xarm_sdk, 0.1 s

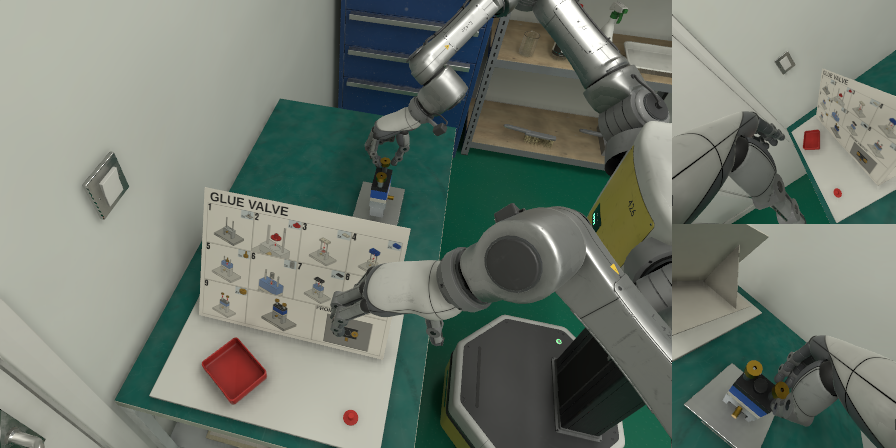R 605 -165 161, 0 1 -100, 99 11 0, 22, tips 15 32 134, 27 69 136, 7 71 136, -11 47 60. L 527 421 414, 0 0 -100, -100 0 0, 104, tips 9 10 133, 25 -112 135, 7 -113 135, -11 -113 131. Base. Camera 537 730 963, 13 -63 -77, -97 -23 2
right.set_servo_cartesian([604.6, -165.1, 160.9, -179.8, -0.6, 96.1])
right.set_gripper_position(184)
right.move_thumb(15.4, 31.6, 134.2)
right.move_index(26.6, 69.5, 136.2)
right.move_middle(6.9, 71.0, 135.8)
right.move_ring(-10.7, 46.8, 60.4)
left.set_servo_cartesian([526.7, 421.3, 413.8, 179.8, -0.1, -90.0])
left.set_gripper_position(850)
left.move_thumb(8.8, 9.9, 133.1)
left.move_index(24.9, -112.5, 134.8)
left.move_middle(6.5, -112.6, 135.3)
left.move_ring(-11.4, -113.3, 131.3)
base.move(0.0, 0.0, 0.0)

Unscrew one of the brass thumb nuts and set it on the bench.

right.set_servo_cartesian([604.7, -164.6, 160.9, -180.0, -0.2, 68.9])
right.set_gripper_position(279)
right.move_thumb(14.5, 26.8, 133.7)
right.move_index(26.0, 76.1, 135.2)
right.move_middle(6.9, 76.0, 135.3)
right.move_ring(-10.7, 44.2, 66.5)
left.set_servo_cartesian([526.5, 421.9, 413.6, 179.9, -0.1, -90.0])
